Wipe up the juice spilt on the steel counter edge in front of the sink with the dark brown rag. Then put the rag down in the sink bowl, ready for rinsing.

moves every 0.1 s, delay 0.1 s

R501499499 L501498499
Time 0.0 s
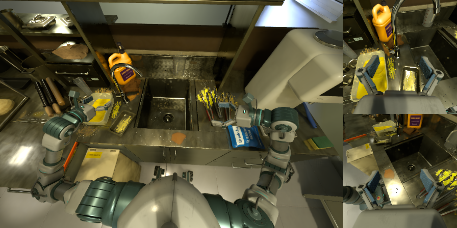C559 R549607314422547540547502588096e624648264 L409616341522538590596507473096e364651245

R501496498e502496498 L500496498
R501489498e506486494 L500489498e504499506
R501481497501500500500e507476491 L501481498501500500500e507495509
R500476497e507470491 L501475498e505487509
R501472498e506467494 L501471498e502480509
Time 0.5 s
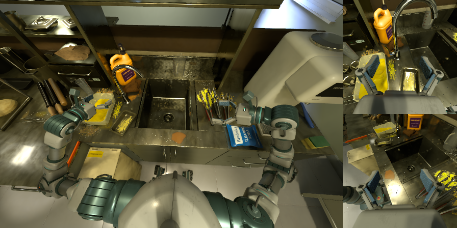C559 R549607316422547541547501588096e626646263 L410616343522537590596507473096e366653249

R501475499e503472495 L501474498e502480507
R501477500e502475495 L501477499e502481504
R500480499e502477495 L501480499e503483503
R501479499e502476495 L500479499e502483503
R501482499e502479495 L500481499e503484503
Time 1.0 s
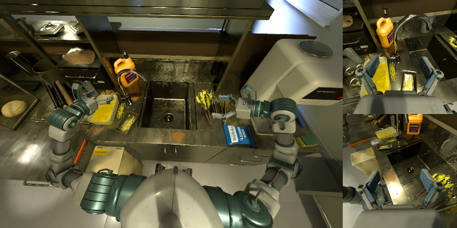C559 R550605323422547541547501588096e629642267 L411614349522537590596507473096e368656259

R501482499e502479495 L501481499e503484503
R501481499e502478495 L501481499e503484503
R501485499e502479494 L501485499e505487502
R501492499e502485493 L501492499499500500500e506493501
R501497499500500500500e501494496
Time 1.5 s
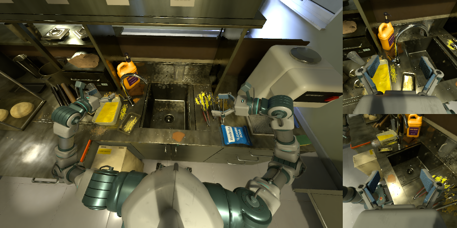C559 R550606326422547541547501588096e631640267 L411615353522537590596507473096e371657263

Re500499500
hold
L500497499
hold
B503506504
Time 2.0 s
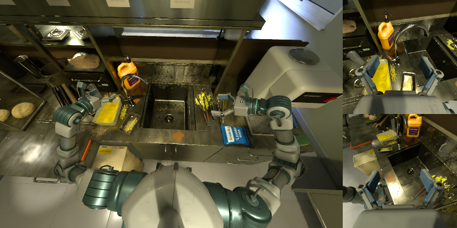C559 R550608327422547540547502588096e632640266 L411617354522538590596507473096e372659264

B509518513
B515532521
B518540525
B517539525
B512526518
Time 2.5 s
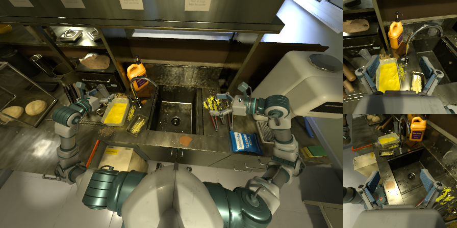C559 R547608327421546540546502589096e629639265 L408616354522538590596508473096e370659263

B505510508
hold
hold
hold
hold
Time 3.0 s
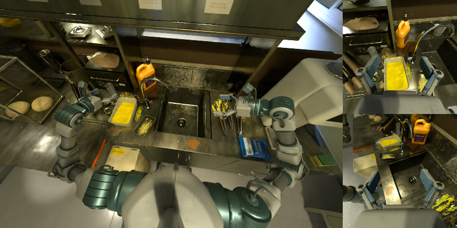C559 R553608326422547541547501588096e635640264 L414616353522538590596507473096e373658265

hold
hold
hold
hold
hold
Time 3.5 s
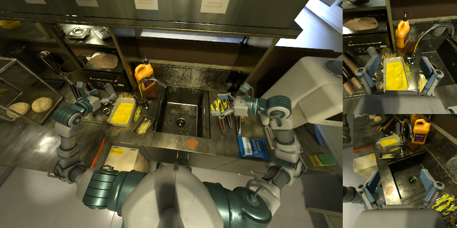C559 R550608327422547540547501589096e632640266 L411617354522538590596507473096e372659264

R502499499 B500500500
L504498499500500500500
L505500500500500499500
L506502502499500498500
L510503504498501497500e503501508
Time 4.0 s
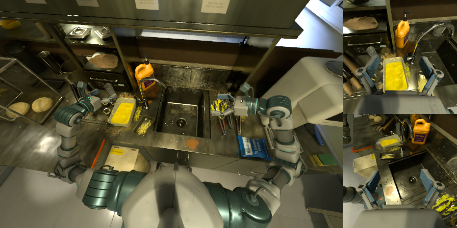C559 R550608327422547541547501588096e632640266 L412617354523538590596506473096e372659264

L513504506498501496500e505502511
L517506508497501496500e504502512
L521508509497502495500e505501513
L524509509496502494500e506502514
L528510510496502494500e508502516
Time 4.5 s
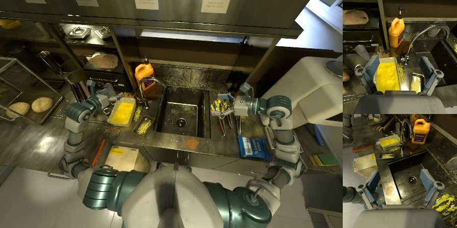C559 R550608327422547541547501588096e632640266 L421622359528541587596496471096e374659269

L531511510496502494500
L535512510495502493500
L538512510494502493500e510499522
L541512509494503494500e510497523
L544513507494503495500e511497524
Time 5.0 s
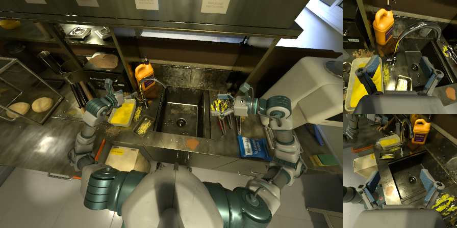C559 R550608327422547541547501588096e632640266 L439629365536546581593482469096e378660279

L546514505494503496500e512496525
L548514503494503496500e513494525
L548515501494503497500e513492524
L548517499494503498500e514490525
L546518497495502499500e513488524
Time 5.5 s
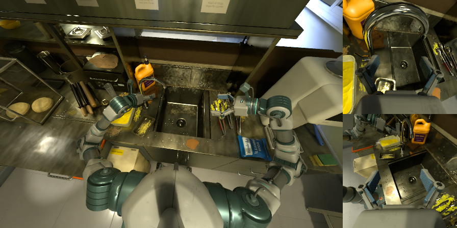C559 R550608327422547541547501588096e631640266 L464638368543552573590472467096e385657293

L544518495495502500500e513486524
L541519493496502501500e513484523
L537521492496501503500e513482522
L532523492496500504500e512481521
L527524492497500504500e513478520
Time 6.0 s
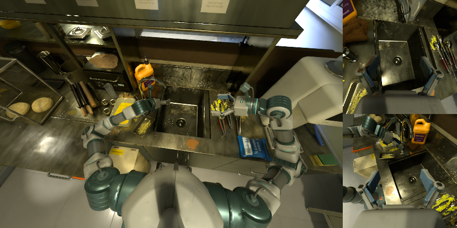C559 R550608327422547541547502588096e631640266 L487650366543560568590472468096e392649306

L521524492498499504500e510479517
L516523493499499505500e510478516
L511524495500499506500e510478515
L505523497500498506500e509478513
L500522498500497506500e507478511
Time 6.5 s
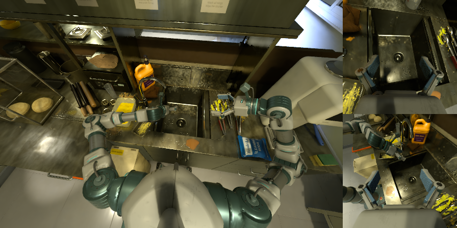C559 R550608327422547541547502588096e631640266 L496664363535565568594480471096e398637315

L496520499501497506500e506479509
L492518500502497506500e506478508
L490516501502497505500e506479507
L488514502502497505500e505481506
L487511504502497505500e505483505
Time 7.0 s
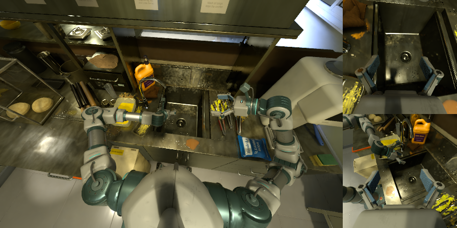C559 R550608327421547541547501588096e631640266 L493675363524566571597491476096e401626320

L487509504502498504500e503485503
L487507503502498504500e504486503
L488505503501498503500e503489502
L490503503501498502500e504491502
L492502502501498502500e504494502
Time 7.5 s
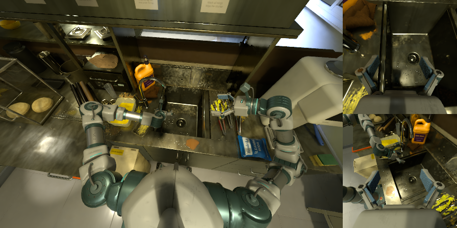C559 R550608327421547541547502588096e631640266 L486680366516565574598498480096e403618321

L495501500e502497501
L497499500
L498499499
hold
hold
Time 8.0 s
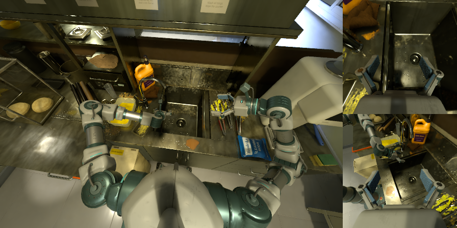C559 R550608327421547541547502588096e631640266 L485681367514565575598500481096e403616322

hold
hold
L499498498
L499497498
hold
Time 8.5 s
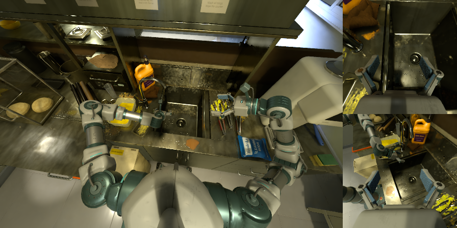C559 R550608327421547541547502588096e631640266 L485681366514565575598500481096e403616321

hold
hold
L498502505501498500494
L496505513501495500478
L494510525501492500500
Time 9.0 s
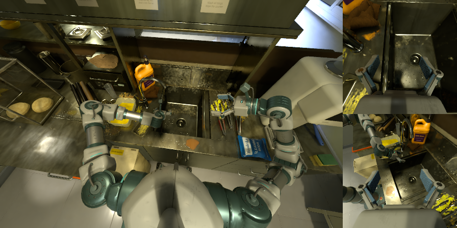C559 R550608327421547541547501588096e631640266 L484682368513564576599500483092e403616322

L492513535501488500479e516510507
L489513542502486500500e522508509
L487510544504485500496
L486505545505485500500
L485501545506485500500
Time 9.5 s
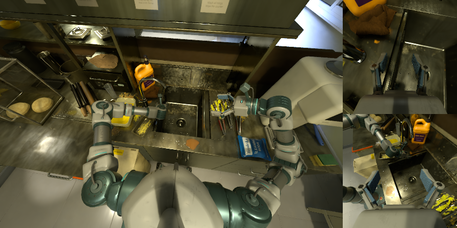C559 R550608326422547541547502588096e631640266 L479688389494561579600500507062e412621325

L484499544506485501500e526509507
L485498540506486501500e528507507
L489498530505490501500
L493498518503494501500
L496497508502497500500
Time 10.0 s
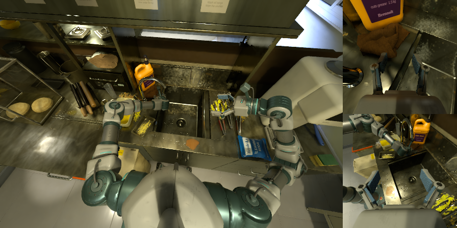C559 R550608326422547541547502588096e631640265 L473689410474554580595500530062e424625328

hold
hold
hold
L493499503500498500500
L487500508499495500500
